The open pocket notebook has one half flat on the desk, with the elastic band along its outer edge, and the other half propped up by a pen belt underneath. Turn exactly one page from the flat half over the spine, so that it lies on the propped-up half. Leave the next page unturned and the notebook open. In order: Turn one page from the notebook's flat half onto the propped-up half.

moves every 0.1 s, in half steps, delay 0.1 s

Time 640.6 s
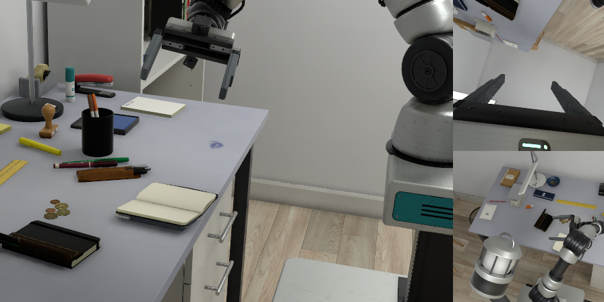C521 R488592563488529405598517493128e553510605

hold
R505512504503500505500
R510532510513500513500
R515560520521502525500
R520586529531502535500
R525604536537502543500
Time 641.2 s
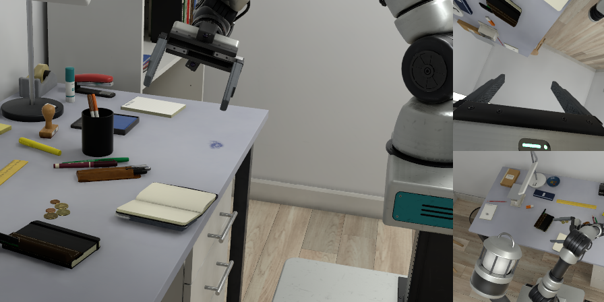C521 R490600566483537408596529494128e555509605

R528614541543502548500
R530616542545504549500
R529618544545504549500
R528614541545504547500
R525606539543502545500
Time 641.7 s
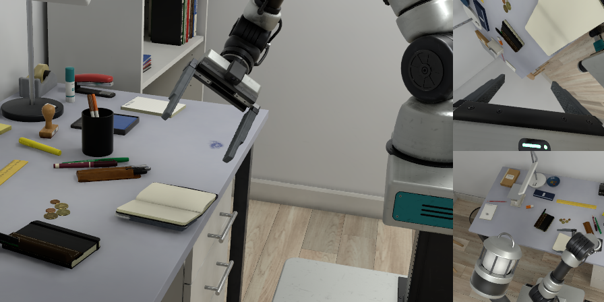C521 R495625575464554424579561506128e559510610

R522588533537502537500
R517566527529500528500
R512542517517500517500
hold
R502506501503500503500
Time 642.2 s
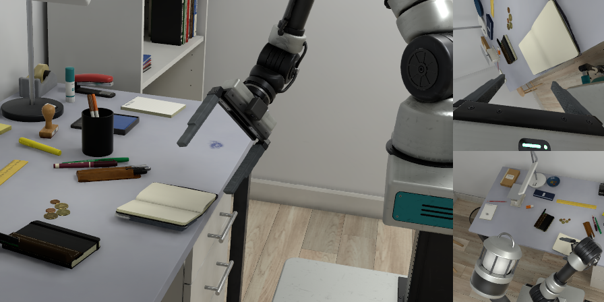C521 R499638580452559435565573518128e561514617

R500500500
hold
hold
R492514504
R485528509
R479540514
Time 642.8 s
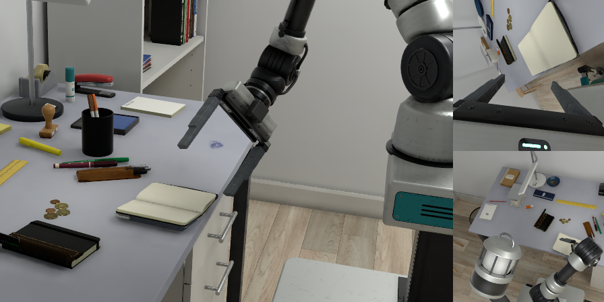C521 R498640581452559435565573519128e560515618

R479540514502498501500
R481534510
R484526507
R485516506
R485508506
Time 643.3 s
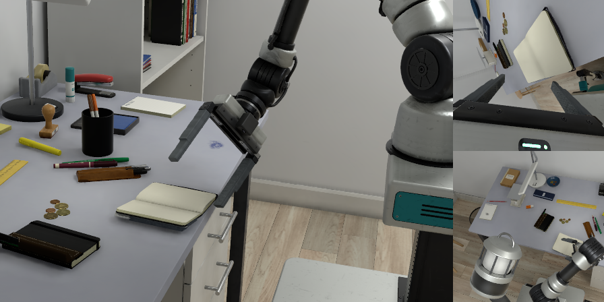C521 R494647583453559435565574520128e557521622

R483502505
R485500506
R491498508
R494494513
R497488523
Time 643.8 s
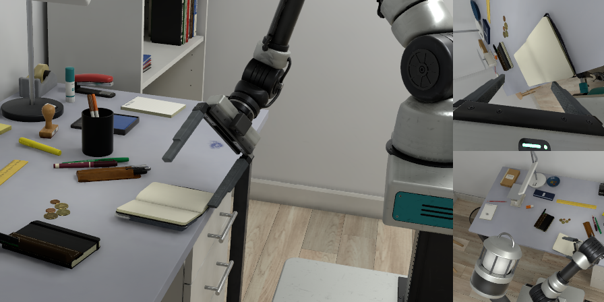C521 R492647584453559435565574520128e555523622

R496484533
R494478533
R486474527
R480466512
R475460493
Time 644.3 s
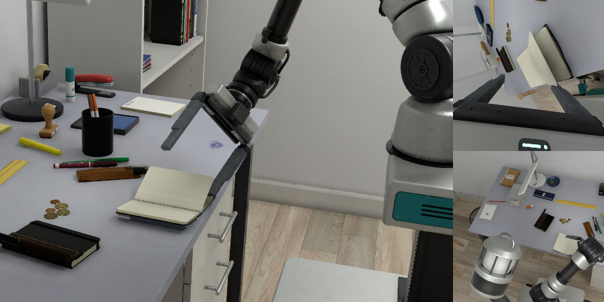C521 R489642590453559435565574520128e556520620

R476458470
R475462449
R475476433
R475488423
R479504421
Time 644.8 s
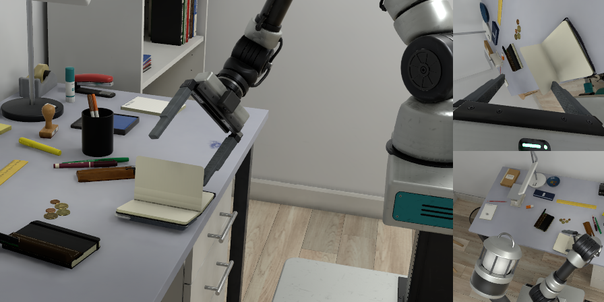C521 R484635580453559435565574520128e555515614

R486512429
R492512452
R498508477
hold
hold
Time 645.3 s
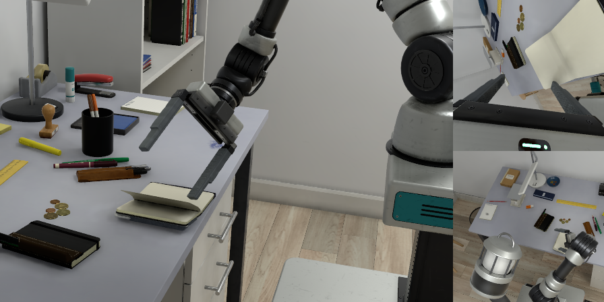C521 R482637570453559435565574520128e553515613

hold
R500500500
hold
hold
R514476496
R528450491
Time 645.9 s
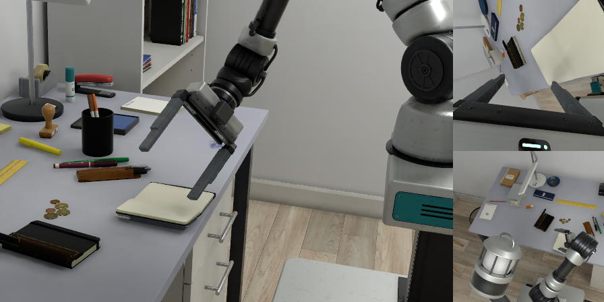C521 R482637570453559435565574520128e553516613

R543424486
R549414483498500499500
R548418485
R541432487
R526458493
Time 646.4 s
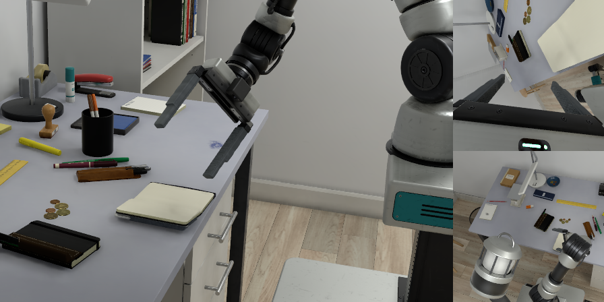C521 R490623568452559435565573519128e563503603

hold
R504494498
hold
hold
hold
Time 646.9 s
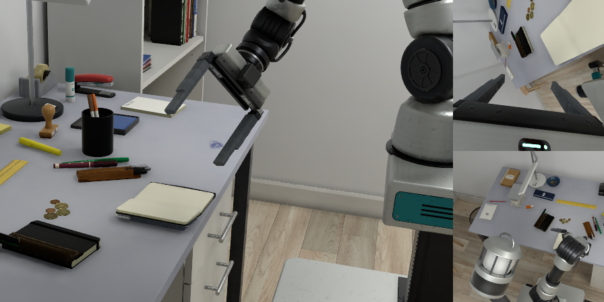C521 R493618567453559434565573519128e568499599

hold
hold
hold
hold
hold
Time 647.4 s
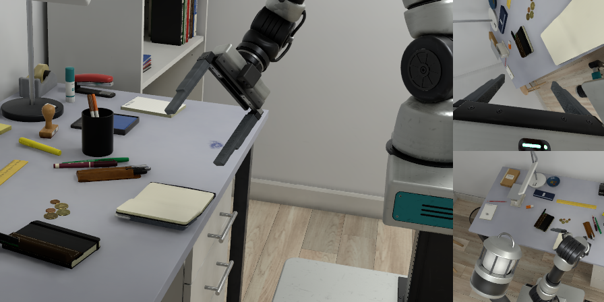C521 R493618566453559434565573519128e568499599

done
